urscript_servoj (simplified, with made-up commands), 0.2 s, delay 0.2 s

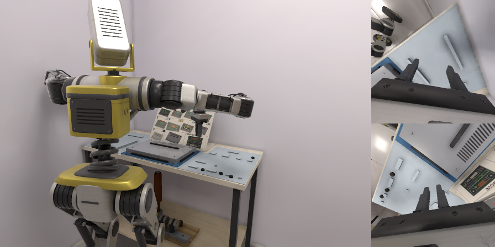R joints 65 67 -65 115 82 -95 -73, 388 -300 132, 0 0 -100, 88 47 0, 18. L joints 101 45 -112 83 -80 77 -30, 509 273 132, -1 -1 -100, 91 41 -1, 70. Torso joints 365. Base. Camera -740 -378 427, 97 13 -20, 14 -99 3
right: servoj([1.1287, 1.1768, -1.1359, 2.0105, 1.4294, -1.6592, -1.2710])
right: rq_move(214)
left: servoj([1.7696, 0.7908, -1.9603, 1.4548, -1.3893, 1.3479, -0.5303])
left: rq_move(94)
set_torso([0.365])
set_base([0.000, 0.000, 0.0000])

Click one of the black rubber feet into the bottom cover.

right: servoj([1.1273, 1.1805, -1.1350, 2.0141, 1.4302, -1.6575, -1.2707])
left: servoj([1.7679, 0.7862, -1.9587, 1.4511, -1.3887, 1.3479, -0.5379])
set_base([0.000, 0.000, -0.0019])
